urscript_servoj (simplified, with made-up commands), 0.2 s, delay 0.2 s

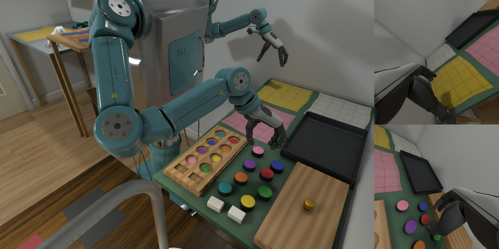R joints 51 41 -57 120 35 -76 40, 475 -128 123, 1 0 -100, 91 42 1, 41, tips 16 21 124, 21 75 125, 4 79 125. L joints -24 40 46 130 58 -78 0, 333 460 144, 0 0 -100, -100 0 0, 96, tips 15 12 123, 21 -106 124, 4 -106 125. Torso joints 290. Base. Camera 554 -647 552, -43 67 -60, 84 54 -1
right: servoj([0.8937, 0.7211, -0.9987, 2.1004, 0.6183, -1.3207, 0.7044])
right: rq_move(146)
right: set_thumb([0.016, 0.021, 0.124])
right: set_index([0.021, 0.075, 0.125])
right: set_middle([0.004, 0.079, 0.125])
left: servoj([-0.4259, 0.6984, 0.7952, 2.2722, 1.0069, -1.3676, -0.0021])
left: rq_move(0)
left: set_thumb([0.015, 0.012, 0.123])
left: set_index([0.021, -0.106, 0.124])
left: set_middle([0.004, -0.106, 0.125])
set_torso([0.290])
set_base([0.000, 0.000, 0.0000])

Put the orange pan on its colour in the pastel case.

right: servoj([0.8233, 0.9440, -1.0081, 2.0797, 0.8180, -1.0193, 0.4011])
right: rq_move(112)
right: set_thumb([0.015, 0.012, 0.124])
right: set_index([0.021, 0.082, 0.126])
right: set_middle([0.004, 0.082, 0.125])
left: servoj([-0.4251, 0.6989, 0.7907, 2.2690, 1.0036, -1.3657, -0.0026])
